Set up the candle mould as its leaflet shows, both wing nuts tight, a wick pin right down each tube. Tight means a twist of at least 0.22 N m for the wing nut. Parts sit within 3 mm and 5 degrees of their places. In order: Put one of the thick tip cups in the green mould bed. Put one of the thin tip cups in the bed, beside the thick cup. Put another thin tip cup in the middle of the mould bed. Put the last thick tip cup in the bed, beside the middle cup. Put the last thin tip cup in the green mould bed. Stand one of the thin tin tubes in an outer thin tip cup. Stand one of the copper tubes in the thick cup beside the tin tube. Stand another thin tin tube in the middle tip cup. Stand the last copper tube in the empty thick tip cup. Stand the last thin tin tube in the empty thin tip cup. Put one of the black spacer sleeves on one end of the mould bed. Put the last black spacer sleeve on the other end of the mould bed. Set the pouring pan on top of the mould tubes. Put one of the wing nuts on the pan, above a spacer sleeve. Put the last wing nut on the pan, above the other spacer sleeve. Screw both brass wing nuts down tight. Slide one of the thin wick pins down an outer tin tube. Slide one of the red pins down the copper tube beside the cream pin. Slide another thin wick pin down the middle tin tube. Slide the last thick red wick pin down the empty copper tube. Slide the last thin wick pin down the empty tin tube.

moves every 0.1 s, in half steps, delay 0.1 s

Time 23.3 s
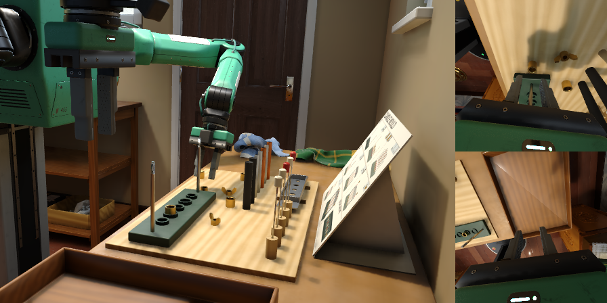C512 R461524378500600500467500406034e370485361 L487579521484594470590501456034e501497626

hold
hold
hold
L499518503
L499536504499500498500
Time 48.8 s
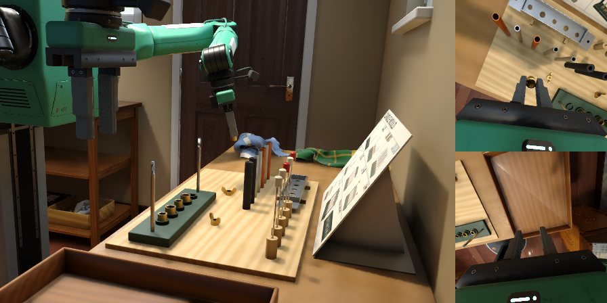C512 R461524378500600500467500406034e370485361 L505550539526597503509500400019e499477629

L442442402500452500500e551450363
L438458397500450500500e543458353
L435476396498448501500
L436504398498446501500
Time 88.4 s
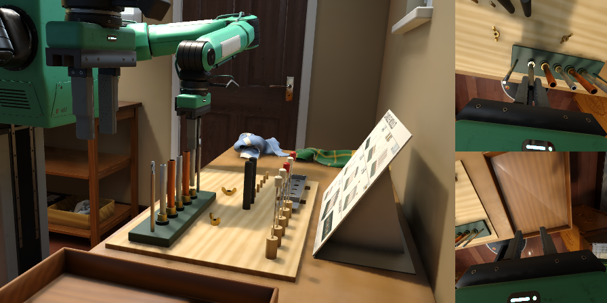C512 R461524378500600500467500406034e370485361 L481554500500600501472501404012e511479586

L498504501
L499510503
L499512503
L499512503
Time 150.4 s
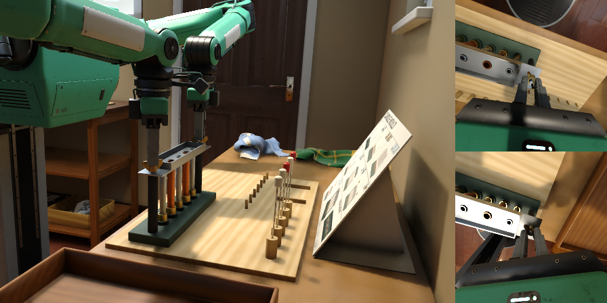C512 R466551447499600500509500400014e416480370 L484551511499600501527500596014e507467597

R498498501500620500500 L498498501499620498500
R498498501500622500500e501496502 L498498501497620499500e502512506
R498498501500622500500 L498498501500622500500
R498498501500622500500 L498498501500622500500
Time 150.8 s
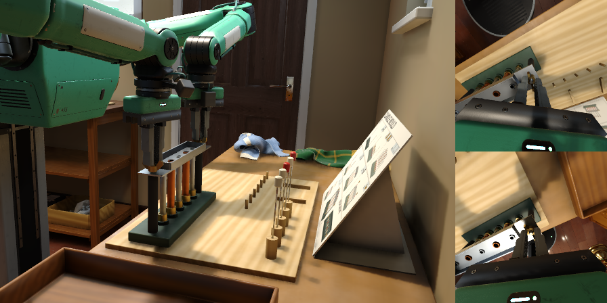C512 R466551447499600500428500431014e416479370 L484551511500600500592500539014e508469597

R498498501500622500500e503496501 L498498501500622500500e503516501
R498498501498622501500 L498498501500622500500
R498498501498620501500 L498500501500620500500e503510501
R498498501500622500500 L498500501500622500500
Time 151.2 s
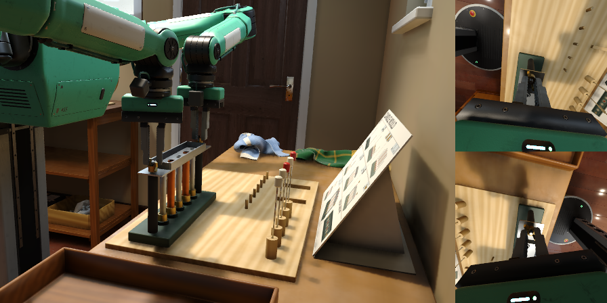C512 R466551447499600500401499513014e416479370 L484551511500600500588500453014e509472598

R498498501500622500500e501494502 L499500503500622500500
R496498501500620500500 L499500503500620500500
R497498503498620501500 L499498503500620500500e501508504
R497498503498606501500 L498498501500606500500
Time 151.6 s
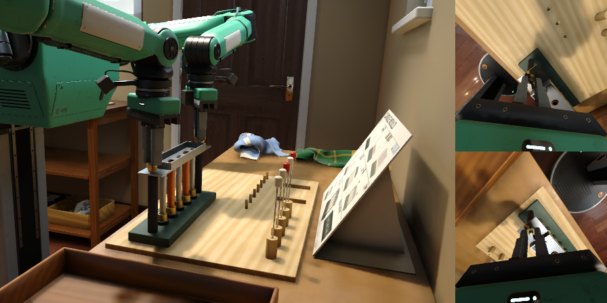C512 R466551447499600500449499586014e416478370 L484551511500600500517500402014e509474599

R499498503500520500500 L498498501500520500500
R499498503500432500540e502498499 L498498501500432500540
R498498501499388498540 L498498501500388500540
R498498501499378498533 L498500501500378500531e499488496
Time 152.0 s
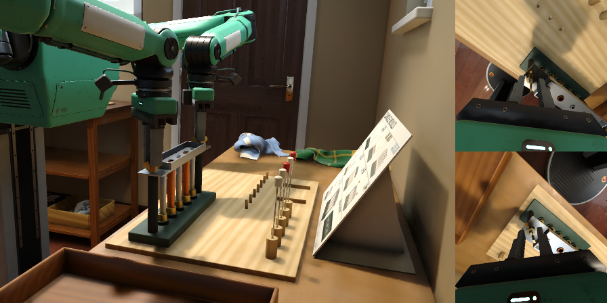C512 R466550447499600500428499569045e416478370 L484551511500600500542501409047e509474598

R498498501500378500500 L499500503500380500500
R499498503500378500500e502504499 L498498501500378500500
R499498503500380500500 L499498503500378500500
R499498503500378500500e503500501 L499498503499378498500e498486501
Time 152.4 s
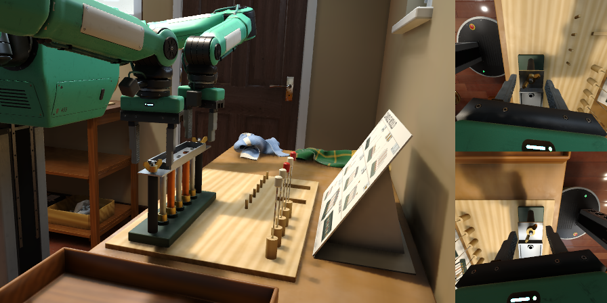C512 R466550447499600500401499487056e416479370 L484551511499600501597501477057e508472598

R498498501500380500500 L499498503499380498500
R498498501500380500500 L498498501500380500500
R498498501500378500500e503502501 L498498501498378501500e498492494
R499498503500380500500 L498498501500380500500
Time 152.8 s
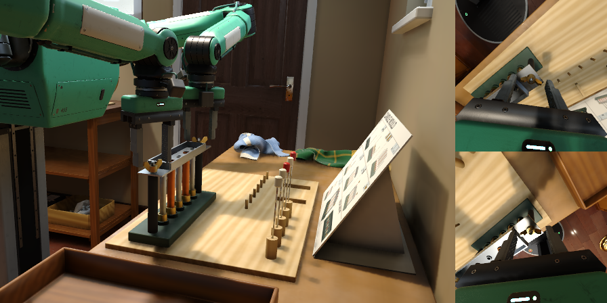C512 R466550447499600500449500414056e416480369 L485551511500600500579500562057e508469597

R499498503500380500500 L499498503500380500500e497484497
R497500503500386500460e502502499 L499500503500386500460
R498498501500428500460 L498498501500428500460
R498498501500474500460 L496498501500474500467
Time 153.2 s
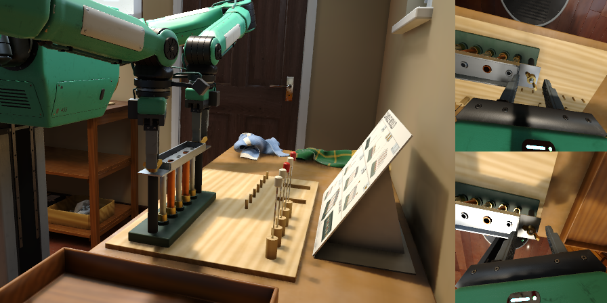C512 R466550447499600500520501402033e416480369 L485551511499600500516500599025e507466596

R498498501500496500480
hold
R499498503499502498497
hold
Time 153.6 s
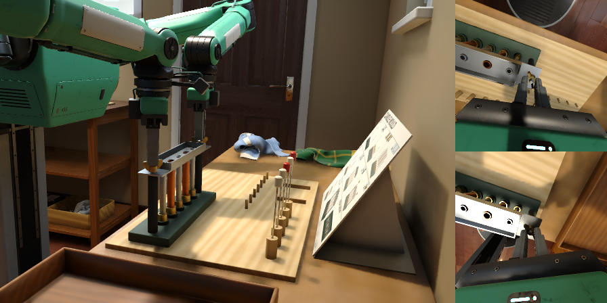C512 R466550447499600500522500402011e416480369 L484551511499600500514500599014e507466596

R499498503500500500500
R499498503500508500500 L498500501500510500500
R498498501500550500500 L498500501500550500500
R498498501500594500500e503500503 L500498500499594498500
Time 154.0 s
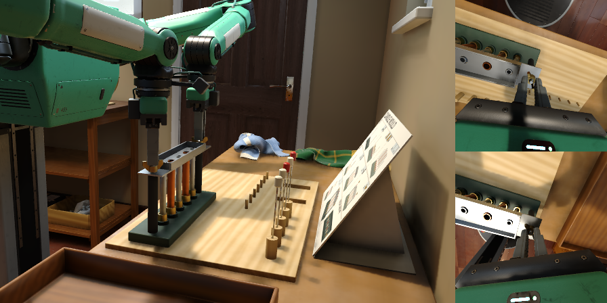C512 R466550447500600500507500400011e416480369 L484551511499600501529499596014e507467596

R498498501500616500500 L500498500497616499500
R498498501500620500500e503494501 L498498501498620501500e502514506
R498498501500622500500 L498498501500622500500
R498498501500622500500e503494503 L498500501500624500500
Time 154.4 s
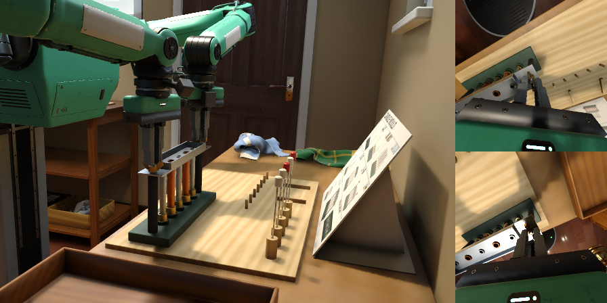C512 R466550447499600500428499430011e416479370 L484551511500600500592500540014e508469597

R498498501500622500500 L498500501500622500500
R498498501500620500500 L498498501500620500500e503512501
R498498501500620500500 L498498501500620500500
R498498501500620500500e503494501 L498498501500620500500e501510504
